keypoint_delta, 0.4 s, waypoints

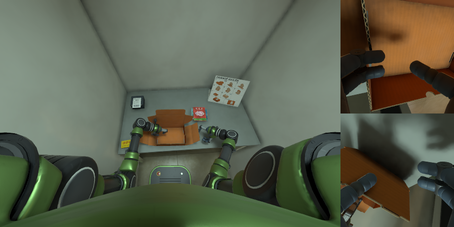R 248 883 307, -50 86 10, 55 40 -73, 54, tips 0 -37 134, 12 35 135, -12 35 135. L -75 894 324, 30 95 3, 95 -30 1, 32, tips 0 25 129, 12 -24 130, -12 -24 131. Base. Head 0 60. Camera 1744, 0 87 50, 100 0 0

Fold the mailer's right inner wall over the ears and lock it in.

R441500493451433512472486584t500500500i500501500m500501500 L499505498507497500499502499t500499500i500497502m500497501 B500500500
